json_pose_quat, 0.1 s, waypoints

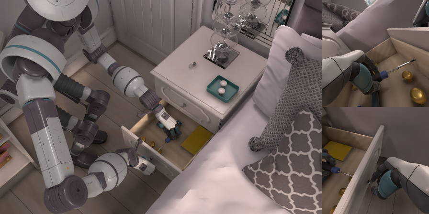R 495 -172 372, -20 53 -83, 82 -37 -43, 14, tips 21 42 152, 34 77 154, 9 76 154. L 589 23 374, 23 -11 -97, -88 39 -26, 25, tips 21 -34 153, 33 -77 154, 9 -80 154. Base. Camera 793 -895 2018, -15 55 -82, 97 23 -3
{"right": {"position": [0.495, -0.172, 0.372], "rotation": [0.289, -0.826, -0.481, -0.050], "gripper": 0.014, "thumb": [0.021, 0.042, 0.152], "index": [0.034, 0.077, 0.154], "middle": [0.009, 0.076, 0.154]}, "left": {"position": [0.589, 0.023, 0.374], "rotation": [0.067, -0.540, 0.831, -0.111], "gripper": 0.025, "thumb": [0.021, -0.034, 0.153], "index": [0.033, -0.077, 0.154], "middle": [0.009, -0.080, 0.154]}, "base": [0.000, 0.000, 0.000]}

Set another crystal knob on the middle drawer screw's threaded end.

{"right": {"position": [0.494, -0.172, 0.372], "rotation": [0.287, -0.826, -0.482, -0.050], "gripper": 0.001, "thumb": [0.023, 0.056, 0.148], "index": [0.032, 0.065, 0.151], "middle": [0.009, 0.069, 0.152]}, "left": {"position": [0.589, 0.022, 0.374], "rotation": [0.065, -0.540, 0.832, -0.109], "gripper": 0.010, "thumb": [0.027, -0.072, 0.137], "index": [0.031, -0.060, 0.148], "middle": [0.008, -0.062, 0.146]}, "base": [0.000, 0.001, 0.000]}
